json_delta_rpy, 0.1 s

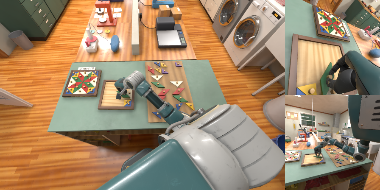R 497 -128 59, -1 -1 -100, 93 38 -1, 2, tips 15 34 124, 16 57 125, 6 44 69, -10 40 61, -22 40 55. Base. Head -32 60. Camera 109 -38 694, 42 -26 -87, -52 -85 0

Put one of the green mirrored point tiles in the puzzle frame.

{"arm": {"position": {"x": -0.3, "y": 0.2, "z": -2.8}, "grip": 0.00}}
